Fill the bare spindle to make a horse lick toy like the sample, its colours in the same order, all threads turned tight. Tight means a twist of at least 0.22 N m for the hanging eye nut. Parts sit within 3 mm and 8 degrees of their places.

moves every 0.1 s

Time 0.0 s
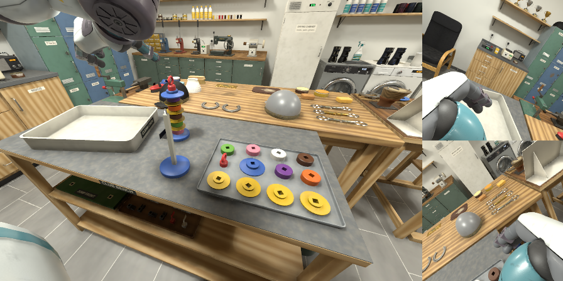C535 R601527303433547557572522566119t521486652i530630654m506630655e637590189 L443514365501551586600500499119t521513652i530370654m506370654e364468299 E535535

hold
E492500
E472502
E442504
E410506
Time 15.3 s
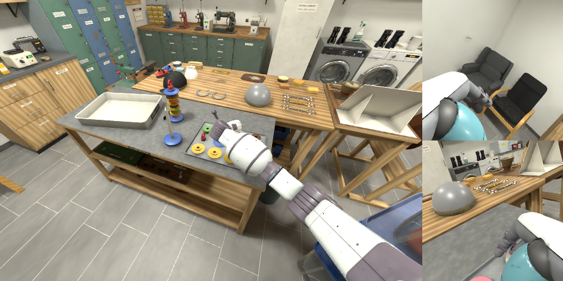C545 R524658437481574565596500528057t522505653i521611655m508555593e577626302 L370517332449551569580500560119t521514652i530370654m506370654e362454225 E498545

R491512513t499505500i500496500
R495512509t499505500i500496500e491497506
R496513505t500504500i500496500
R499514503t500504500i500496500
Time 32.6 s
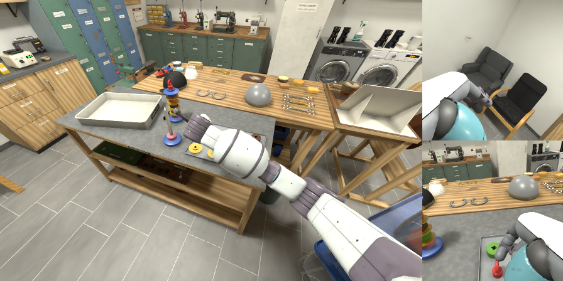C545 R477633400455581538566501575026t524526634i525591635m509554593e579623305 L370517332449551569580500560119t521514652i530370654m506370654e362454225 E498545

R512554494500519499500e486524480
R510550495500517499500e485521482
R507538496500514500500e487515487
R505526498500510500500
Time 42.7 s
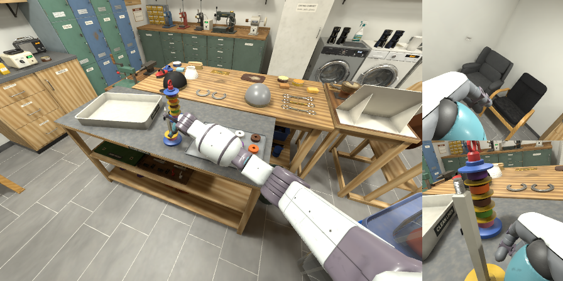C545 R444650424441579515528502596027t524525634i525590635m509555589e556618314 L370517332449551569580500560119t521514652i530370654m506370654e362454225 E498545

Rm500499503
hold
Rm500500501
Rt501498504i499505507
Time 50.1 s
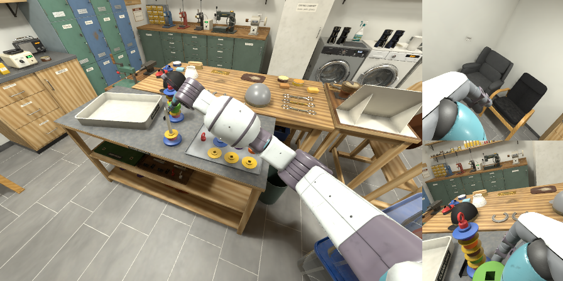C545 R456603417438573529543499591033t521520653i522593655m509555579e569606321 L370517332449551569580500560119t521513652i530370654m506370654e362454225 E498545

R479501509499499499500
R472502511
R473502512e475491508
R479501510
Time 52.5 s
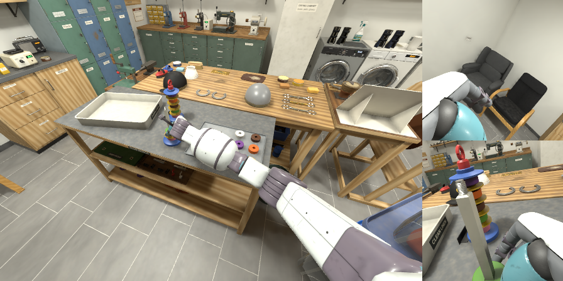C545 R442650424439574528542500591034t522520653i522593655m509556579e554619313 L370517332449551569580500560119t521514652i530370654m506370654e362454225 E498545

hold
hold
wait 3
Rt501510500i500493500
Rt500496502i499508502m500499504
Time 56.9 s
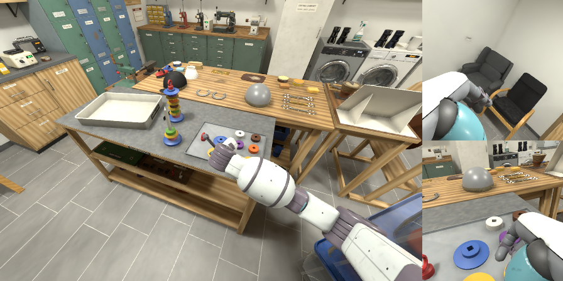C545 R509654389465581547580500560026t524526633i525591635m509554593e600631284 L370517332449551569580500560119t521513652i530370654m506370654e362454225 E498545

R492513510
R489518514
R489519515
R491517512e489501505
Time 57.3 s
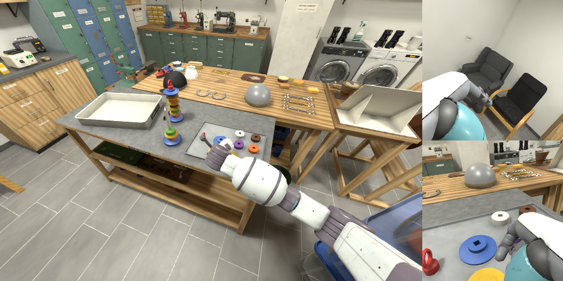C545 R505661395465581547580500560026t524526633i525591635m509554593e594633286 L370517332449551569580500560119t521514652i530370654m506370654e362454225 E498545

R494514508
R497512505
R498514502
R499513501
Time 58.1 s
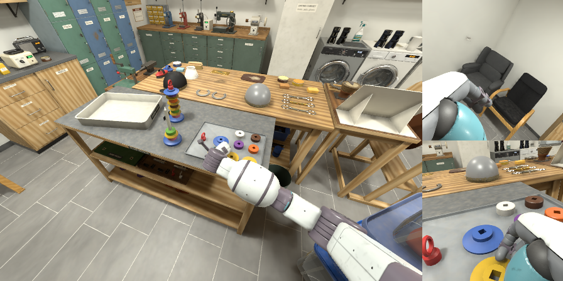C545 R503670398465581547580500560026t525526633i525591635m509554593e591634286 L370517332449551569580500560119t521514652i530370654m506370654e362454225 E498545

Rt499500500
Rt499502500i500498500
Rt499505500i500495500
hold
Rt499504500i500495500
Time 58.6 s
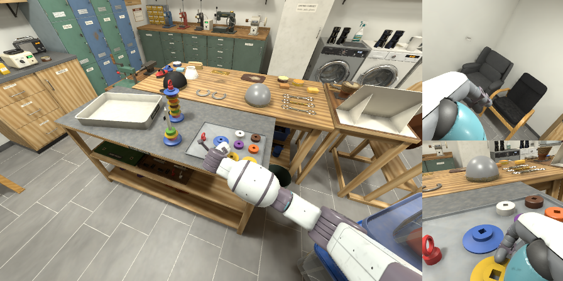C545 R503670398465581547580500560020t525530633i525586635m509554593e591634286 L370517332449551569580500560119t521513652i530370654m506370654e362454225 E498545

R501502500i500495500
Rt499502500
Rt499498500i500499500
Rt499501499i500498499m500500499
Rm500500496
R500502500t499503500i500497499
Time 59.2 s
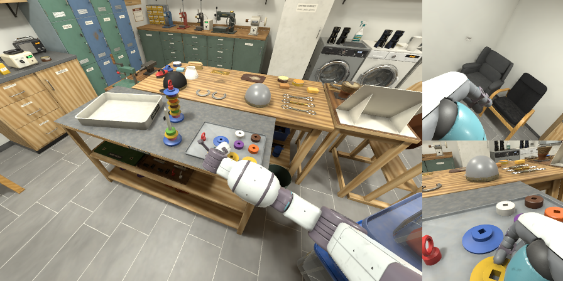C545 R503670398465581547580500560018t525530633i526583635m509554592e591635286 L370517332449551569580500560119t521514652i530370654m506370654e362454225 E498545

Rm500500496
R500503500m500500496
Rt499503499i500496499
Ri501495499m500500497
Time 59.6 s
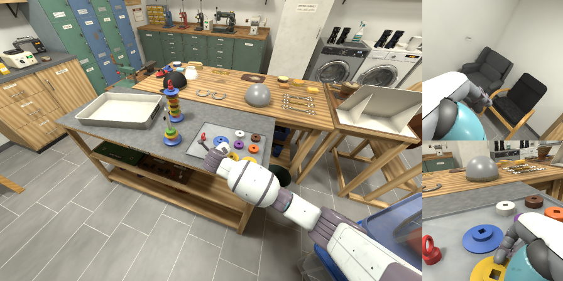C545 R503670398465581547580500560017t525531633i525584635m509554586e591635286 L370517332449551569580500560119t521513652i530370654m506370654e362454226 E498545

Rt499504499m500500497
hold
Rt499505499i501493498m500500497
R500499501m500500497
R500490500
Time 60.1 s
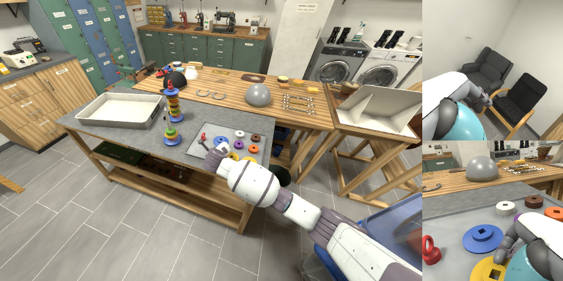C545 R503670398465581547580500560017t525531633i526584635m509555582e591635286 L370517332449551569580500560119t521513652i530370654m506370654e362454226 E498545

R500480501t500505498m500501497
R498470503t500503498i500496498e500492510
R494466505t500501499i500497499m500501499e497490515
R489465510500496499500m500500502e495487518
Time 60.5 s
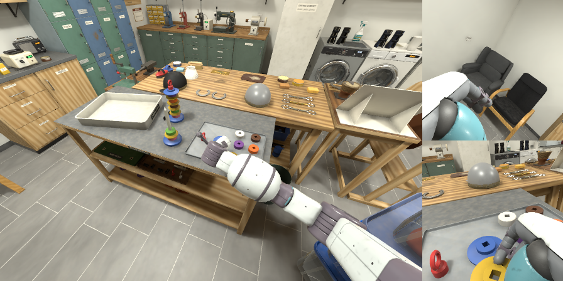C545 R502658399465581547580500560018t524531634i525583635m509556579e590632290 L370517332449551569580500560119t521514652i530370654m506370654e362454225 E498545

R484466515499492499500e495485520
R480461521499487500500m500499503e497480524
R477459524499483500500e499477527
R475457526500482500500t500502499m500500501e498474528
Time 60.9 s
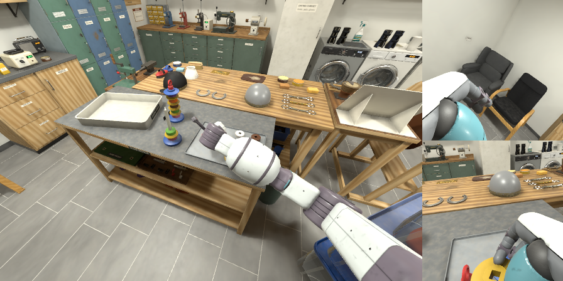C545 R493642407459582539568500573017t524531634i525583635m509555582e589624300 L370517332449551569580500560119t521514652i530370654m506370654e362454225 E498545

R473457525500482500500i501496498m500501499e496473528
R471458524500481501500t501503498i501495498m500501498e493472527
R469460523500481501500t501504498m500501497e490472526
R467460522500481500500t500505498i501494498e486472527
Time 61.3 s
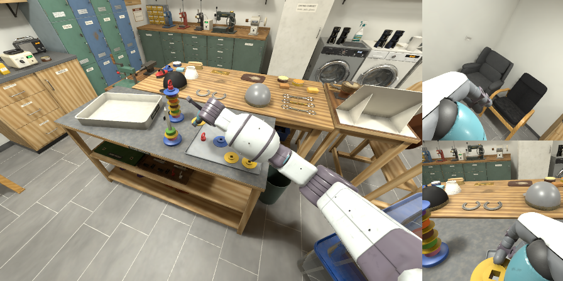C545 R481624417449582527546500589018t525531634i526583635m509556580e585612312 L370517332449551569580500560119t521514652i530370654m506370654e362454225 E498545

R464463519500481500500e483472526
R461468514499482501500e479475524
R460472510500484501500e477477520
R466482505500487500500
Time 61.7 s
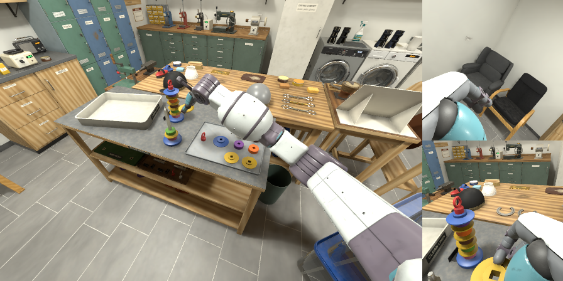C545 R467611422444582514525500597018t525531634i526583635m509556579e577601322 L370517332449551569580500560119t521514652i530370654m506370654e362454225 E498545

R475490501500491500500
R487497499500495501500
R496500500t500503498i500496498m500500499
Rt500501499i500497499m500499500
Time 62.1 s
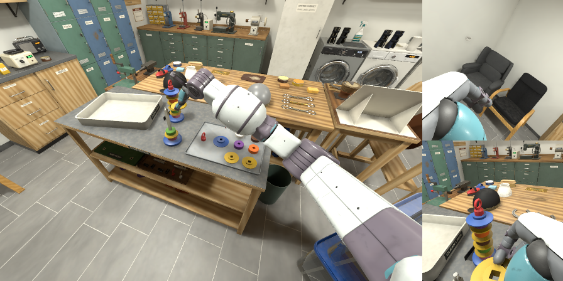C545 R458607423443582507513500599018t525531634i526583635m509556579e573598325 L370517332449551569580500560119t521513652i530370654m506370654e362454225 E498545

Rm500499502
R498500500m500499503
R489500501501501501500
R479499501501502503500
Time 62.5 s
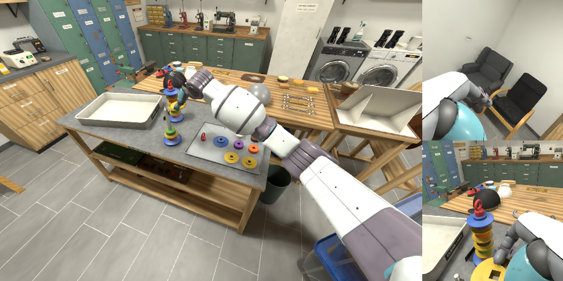C545 R457607423443582508514500599017t525531633i525583635m509555581e571599325 L370517332449551569580500560119t521513652i530370654m506370654e362454225 E498545

R472500502501502504500m500500501
R470499503501502504500e477502503
R473499502501502503500e480500503
R479499501501502503500
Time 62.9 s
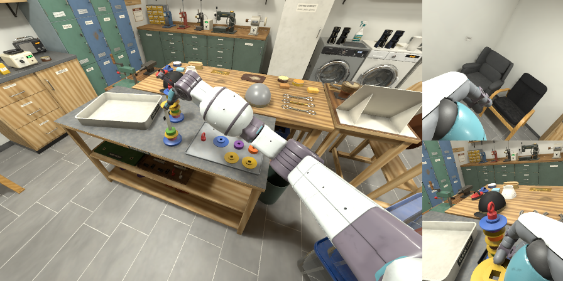C545 R444606424438578511517500599017t525531633i525583635m509555582e562599326 L370517332449551569580500560119t521513652i530370654m506370654e362454225 E498545

R486500501
R491503501
R496507501
R498511500
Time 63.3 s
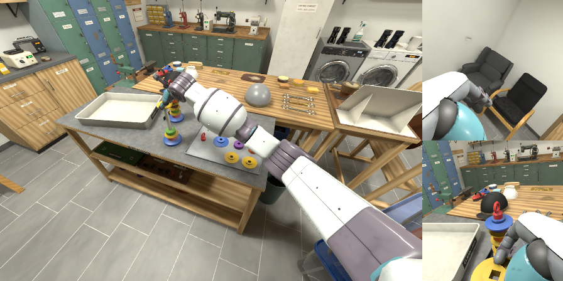C545 R439607425437577512518499598017t525531633i525583635m509555582e558600326 L370517332449551569580500560119t521514652i530370654m506370654e362454225 E498545

R500513500
R500512500
R500512500
R500513499
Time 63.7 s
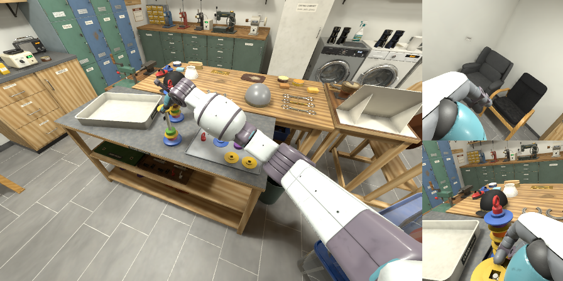C545 R439612425437577512518499598017t525531633i525583635m509555582e557603324 L370517332449551569580500560119t521514652i530370654m506370654e362454225 E498545

R500520499e501506496
R500528500e501509495
R500536500e500513492
R500541500
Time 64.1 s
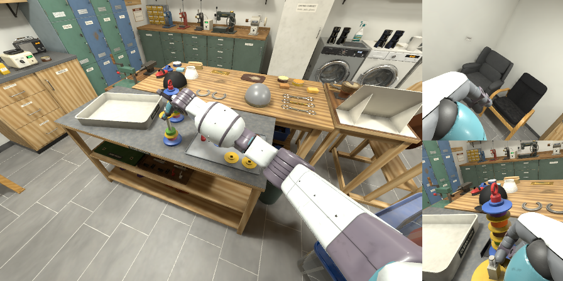C545 R439625425437577512518500598017t525531633i525583635m509555582e558607322 L370517332449551569580500560119t521514652i530370654m506370654e362454225 E498545

R500542500
R500542499
R500535499
R500526500e499507495
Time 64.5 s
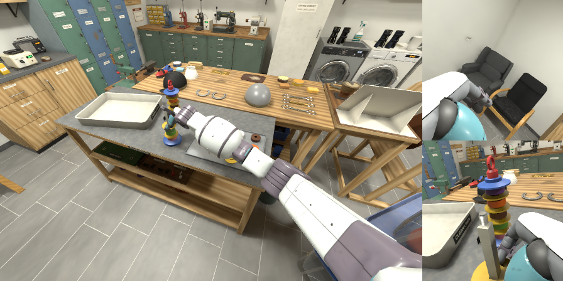C545 R439641425437577512518499598017t525531633i525583635m509555582e556614317 L370517332449551569580500560119t521513652i530370654m506370654e362454225 E498545

R500518500
R501511500
hold
hold
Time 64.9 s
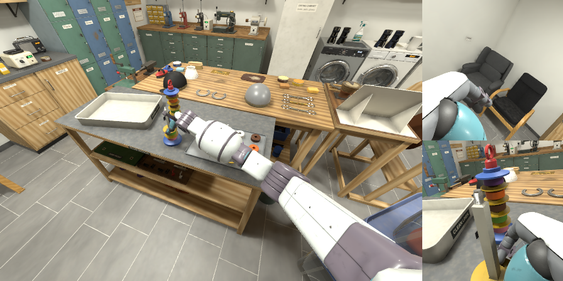C545 R439647425437577512518499598017t525531633i525583635m509555582e556615316 L370517332449551569580500560119t521514652i530370654m506370654e362454225 E498545

R500501500
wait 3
R500500500i500498500
Rt499500500i500500501
R501499500t500499500i500501500
R502498500
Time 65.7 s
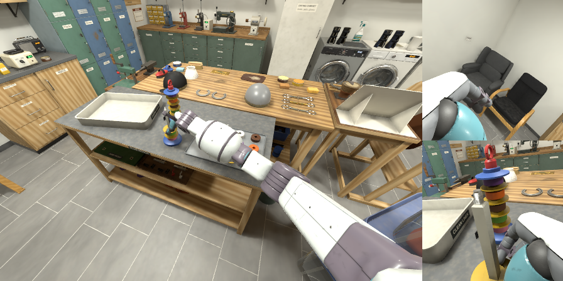C545 R440647425437577512518499598018t525531633i525584636m509555582e556615316 L370517332449551569580500560119t521513652i530370654m506370654e362454225 E498545

R506492499t500498500i500502499
R510486498t500496500i500505500m500499504
R512484498t499495500i499506500m500500507
R511488498m500500507
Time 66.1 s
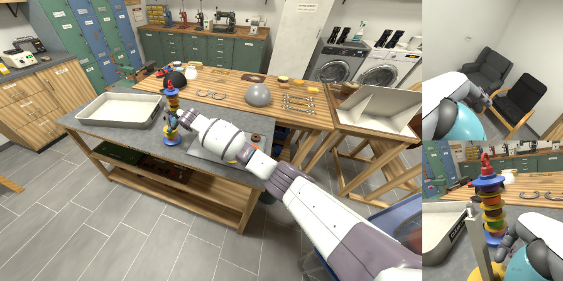C545 R443642424437577512518499598023t525527633i525588635m509554586e560615316 L370517332449551569580500560119t521513652i530370654m506370654e362454225 E498545

R507493499m500500506
Rm500500504
hold
hold
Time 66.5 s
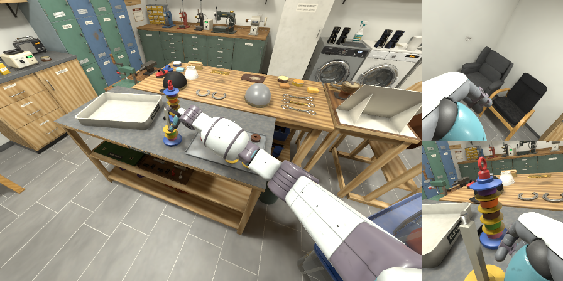C545 R445640424437577512518499598027t524525633i525590635m509554592e562614316 L370517332449551569580500560119t521513652i530370654m506370654e362454225 E498545

Rm500500501
Rt501498504i499504506
Rt500488515i497516516
Rt500475519i497530517
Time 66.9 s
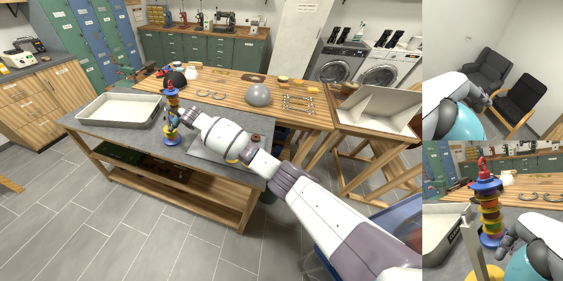C545 R445640424437577512518499598039t524518643i522602648m509554593e562614316 L370517332449551569580500560119t521514652i530370654m506370654e362454225 E498545

Rt498466514i499529511
Rt498473504i500521501
Rt498485499
hold
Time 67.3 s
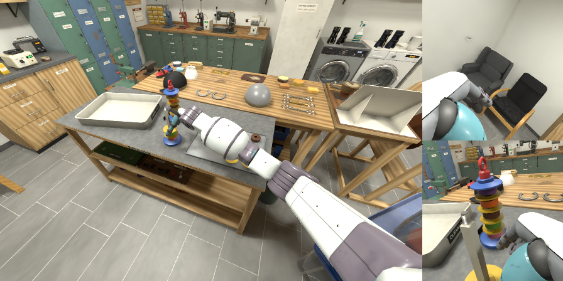C545 R445640424437577512518499598084t522487652i521629653m509554593e562614316 L370517332449551569580500560119t521513652i530370654m506370654e362454225 E498545

hold
hold
R507492499t500508501i500490502
R515483498t500511501i500486502
R528479497t500513501i500489502e528492501
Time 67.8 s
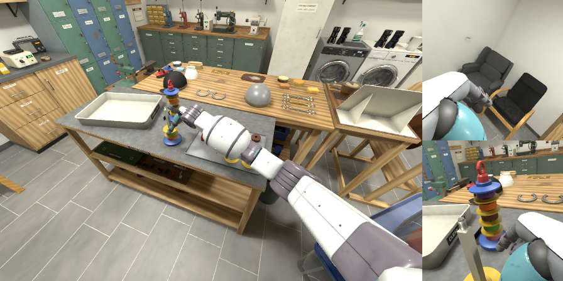C545 R448637423437577512518499598074t522493653i522621654m509554593e565614316 L370517332449551569580500560119t521513652i530370654m506370654e362454225 E498545

R538482495t500511500i500493500
R546492495500504500500t499506500i500494500
R550503495499509500500t499501500i500499500e535509484
R552509495499512500500t500506500i500495500m500500499e534511481
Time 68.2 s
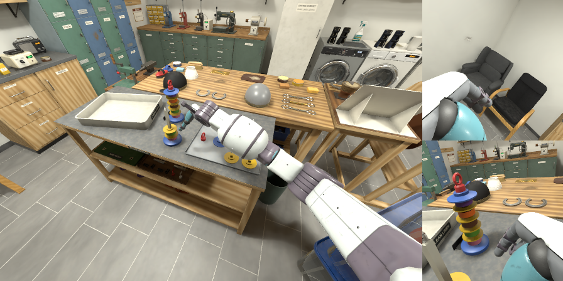C545 R463632421438577515522499598060t522503653i522612654m509554593e579614313 L370517332449551569580500560119t521513652i530370654m506370654e362455225 E498545

R553509496500513500500t500502500i500499500m499500500e532511479
R552510495500513501500m499500500e529511477
R552510495500513501500m500500501e528511477
R553510495500513500500e527509478
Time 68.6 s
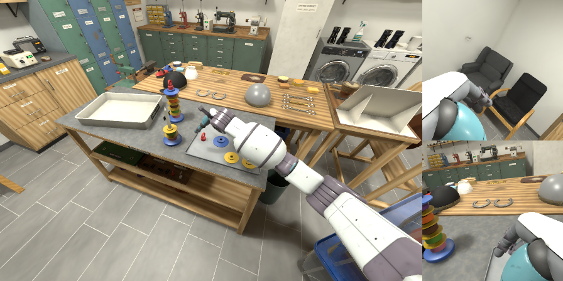C545 R489636419442576528542500591057t521505653i522611655m508554593e593619303 L370517332449551569580500559119t521513652i530370654m506370654e362454225 E498545

R553510495500514500500e525508478
R552509496501514500500e524506478
R551510495501513500500e523506478
R552511495500513500500e522505478
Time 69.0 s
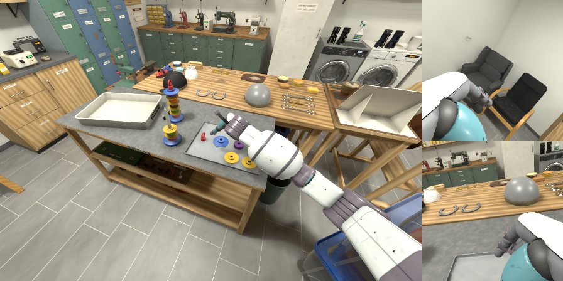C545 R511640417448576539559499581058t521505653i522611654m508554593e603622293 L370517332449551569580500560119t521513652i530370654m506370654e362454225 E498545

R552510495500514500500e520504479
R552509495500514500500e519502480
R551510495500513500500e518502481
R551509496500513500500e517502482
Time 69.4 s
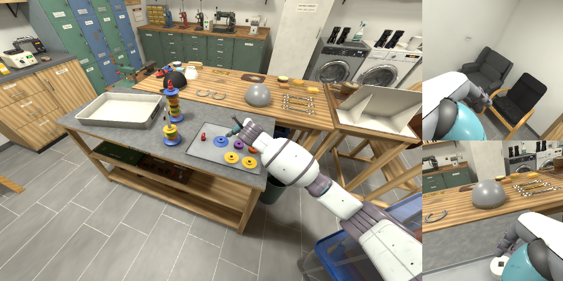C545 R534644415456576549574499567058t521505653i522611654m508554593e612623284 L370517332449551569580500560119t521514652i530370654m506370654e362454225 E498545

R551509496500513500500e516501482
R551510495500513500500e515500483
R551509496500514500500e514499484
R548510496500513500500e512500486
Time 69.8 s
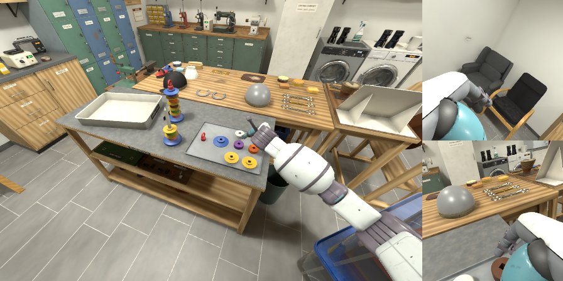C545 R557648413466575556586500552058t521505653i522611654m508554593e619623276 L370517332449551569580500560119t521514652i530370654m506370654e362454225 E498545

R544508496500512499500e511499487
R535506497500509499500e508499491
R524504498500507500500e505499494
R511503499
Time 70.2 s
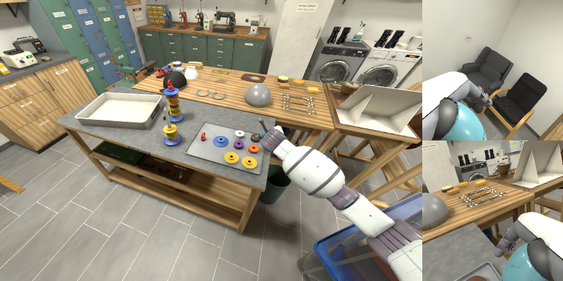C545 R572651412474575561592500539058t521505653i522611654m508554593e623623272 L370517332449551569580500560119t521514652i530370654m506370654e362454225 E498545

hold
R500500500
hold
R500501501
R497506507
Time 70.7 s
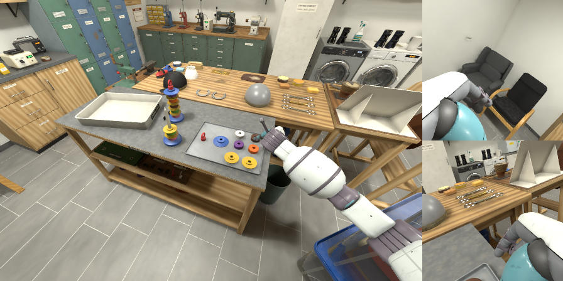C545 R573651412475575561592500538058t521505653i522611654m508554593e623623272 L370517332449551569580500560119t521513652i530370654m506370654e362454225 E498545

R494511513
R492515518
R492516520
R492516517
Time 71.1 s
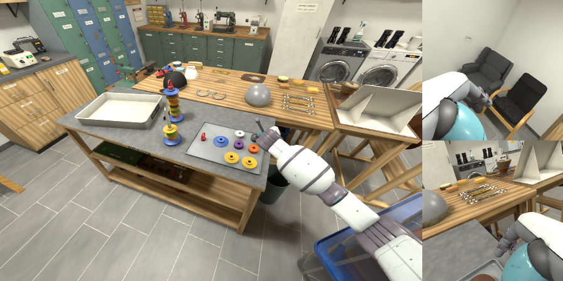C545 R571657419475575561592500539058t521505653i522611654m508554593e616625276 L370517332449551569580500560119t521514652i530370654m506370654e362454225 E498545

R494515513
R496514508e492502506
R498514505
R499513503
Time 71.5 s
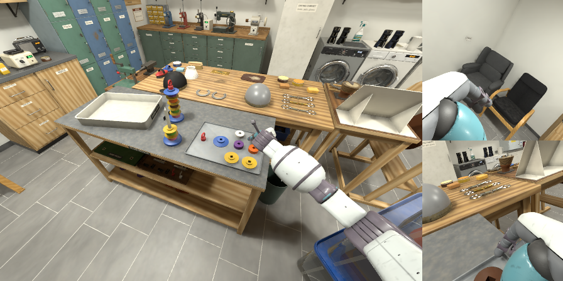C545 R569662423475575561592500538058t521505653i522611654m508554593e612627279 L370517332449551569580500560119t521514652i530370654m506370654e362454225 E498545

R499513501
R499508501
hold
hold
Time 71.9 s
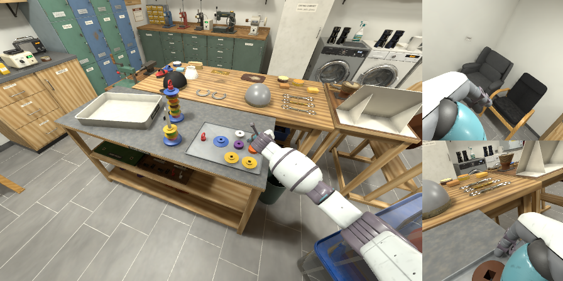C545 R568667424475575561592500538058t521505653i522611654m508554593e611628279 L370517332449551569580500560119t521514652i530370654m506370654e362454225 E498545

hold
Rt500502500i500498500
Rt500505500i500494500
Rt500505500
Rt500505500i500494500
